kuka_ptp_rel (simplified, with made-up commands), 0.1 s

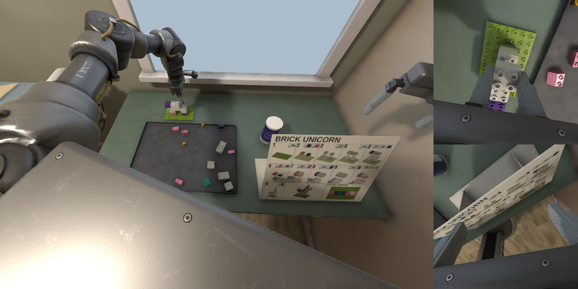R joints 130 30 -127 96 -72 33 150, 543 -287 387, 0 0 -100, 0 -100 0, 110. L joints 92 33 -127 54 -61 21 -133, 627 444 112, 0 1 -100, -93 -36 0, 30. Torso joints 762. Head 23 58. Camera 113 27 693, 48 20 -85, 39 -92 0

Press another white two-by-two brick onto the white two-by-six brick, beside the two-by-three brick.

L: PTP_REL {A1 -0.23, A2 -0.14, A3 0.13, A4 0.11, A5 0.13, A6 -0.23, A7 0.28}
L: GRIP(24.7)
